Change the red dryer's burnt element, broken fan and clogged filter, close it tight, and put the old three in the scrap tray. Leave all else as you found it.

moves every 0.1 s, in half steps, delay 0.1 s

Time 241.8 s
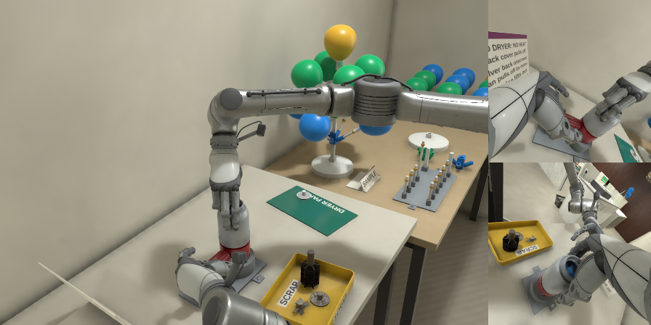C528 R486642460500600500496500400074t511506634i525596636m507596636r489543571e570586483 L476647427527534590596500472055t511498634i516400635m506453580r489456571e518646293

R504498501500502500500t499500500i500501500m500500499
R504498501500510500500t500507500i500498500m500498499r500500499
R504498502502546500500t500515499i500493500m500493498r500500497
R504498502502586502500t501520499i499490500m500490499
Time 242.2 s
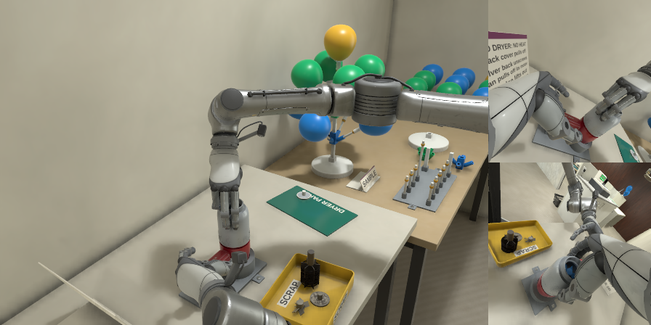C528 R486642459501600501488501401069t512509634i526594636m507594635r489543571e574585489 L476647427527534590596500472055t511498634i516400635m506453580r489456571e518646293

R508498503500604502500t500518499r500500497
R506496499498602504500t501520498i499487499m499487498r500500497e557426556
R505498495498590504500t501519498r500500497e532384518
R504498497500576502500t501520498r500500497e511386489
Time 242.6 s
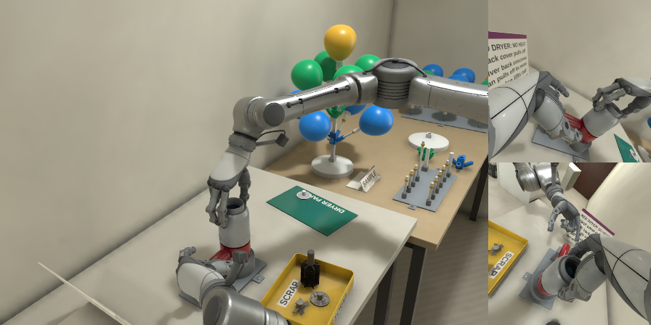C528 R486642460501600501425501434066t512510634i526593635m507593635r490544567e586570501 L476646428527534590596500472055t511498634i516400635m506453580r489456571e518646293

R504496501500568502500t501521498i499490500m500489499r500501497
R506498501500566502500t501522498r500501497
R506498499498570502500t501522498r500501497e497488494
R504498499498574502500t501521498i499489500
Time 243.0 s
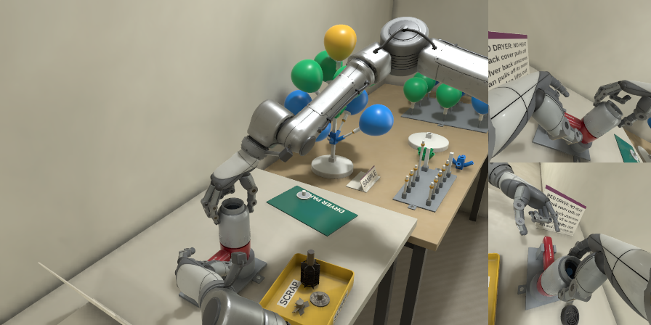C528 R486642460501600501402501479066t512510634i526593635m507592635r489545563e587559498 L476647427527534590596500472055t511498634i516400635m506453580r489456571e518646293

R502498498500584502500t501521498r500501498
R502498498500598502500t501521498e460512465
R500498498500608500500t501521497r499502499
R501498496502610500500t501521498e435504425
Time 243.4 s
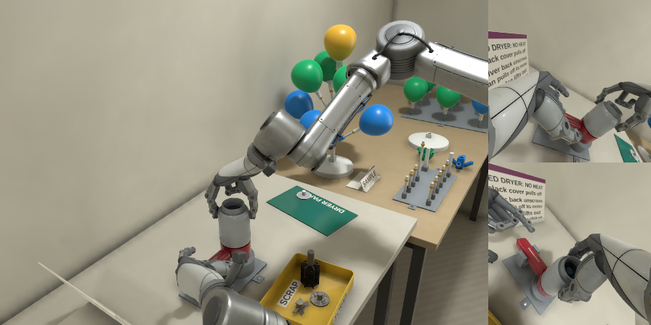C528 R487642460500600499410500544066t512510634i526593636m507592635r489546560e580561492 L476647427527534590596500472055t511498634i516400635m506453580r489456571e518646293

R500498498502612500500t501522498
R502498498502612500500t501522498e433514407
R502498498502610498500t501522498
R502498500500610498500t501522498
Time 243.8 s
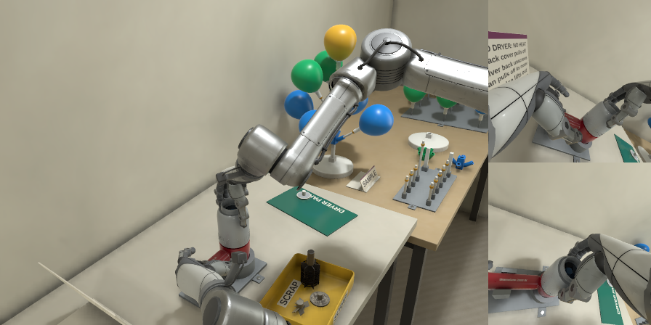C528 R486642459499600500472500596066t512509634i526592636m507592636r488547560e567564475 L476647427526534590596500472055t511498634i516400635m506453580r489456571e518646293

R504498499500586498500t501522498
R504498497502544498500t501522498
Rt501522498
Rt501522498
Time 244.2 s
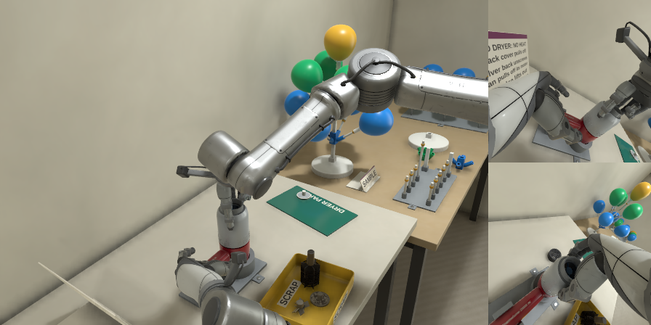C528 R486642459500600500521500598066t512509634i526592636m507592636r488547560e562568466 L476647427527534590596500472055t511498634i516400635m506453580r489456571e518646293

Rt501522498
Rt501522498
Rt501522498
R502496500t501522498
Rt501522498
R502496500t501522498
